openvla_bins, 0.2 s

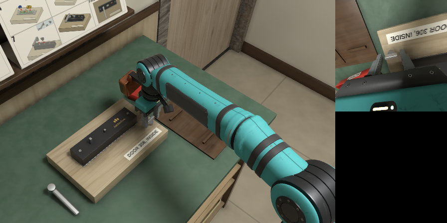R -58 26 1197, -8 65 75, -63 55 -54, 47. Base. Camera 992, 8 -65 -75

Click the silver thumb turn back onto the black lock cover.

128 128 128 128 128 128 0 128 128 128
